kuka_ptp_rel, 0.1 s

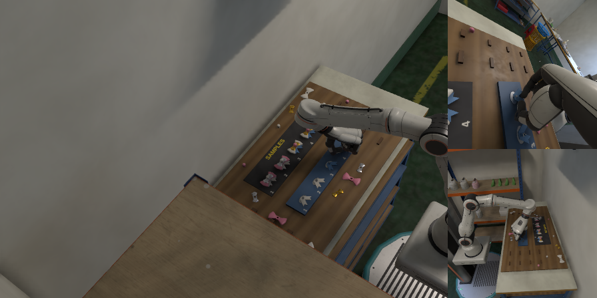R joints -8 20 88 -68 131 88, 521 -19 873, -10 6 -99, -63 -78 2, 0, tips 24 51 154, 26 82 157, 9 64 89, -14 61 79, -31 59 72. Torso joints 318. Base. Camera 72 996 2332, 45 -42 -79, -78 -62 -12

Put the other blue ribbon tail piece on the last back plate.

PTP_REL {A1 0.01, A2 0.11, A3 0.24, A4 0.39, A5 -0.56, A6 0.49}
GRIP(0.0)
